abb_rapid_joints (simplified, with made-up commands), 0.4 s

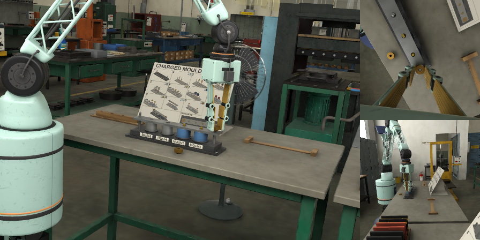R joints 55 30 114 0 36 69, 423 -554 109, 0 0 -100, 84 -55 0, 32. Torso joints 83. Base. Camera -1044 -1097 481, 88 42 -23, 44 -89 8
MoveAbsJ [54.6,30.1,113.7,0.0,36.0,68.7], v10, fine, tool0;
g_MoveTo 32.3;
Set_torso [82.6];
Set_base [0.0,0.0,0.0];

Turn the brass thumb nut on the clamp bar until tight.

MoveAbsJ [54.6,30.1,113.7,-0.1,36.0,107.3], v10, fine, tool0;
g_MoveTo 22.9;
Set_base [0.0,-0.1,0.0];
